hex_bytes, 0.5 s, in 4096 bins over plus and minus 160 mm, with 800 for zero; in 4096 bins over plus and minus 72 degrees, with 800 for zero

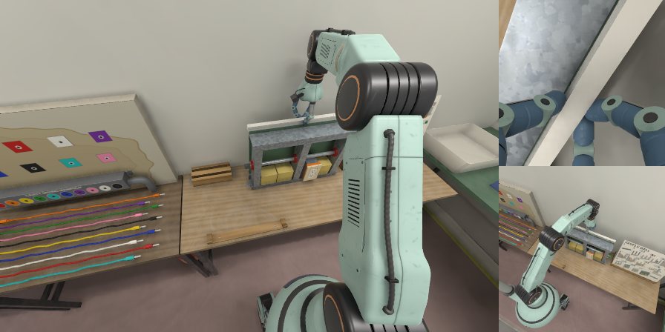R 217 422 609, 0 100 -1, -19 1 98, 12, tips 0 -23 147, 9 6 144, -7 6 145. Base. Head -12 50. Camera 759, 0 77 64, 100 0 0

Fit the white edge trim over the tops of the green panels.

8047FF8197FD8037FDFFF8007A382780684881A7FD86381B800800800800800
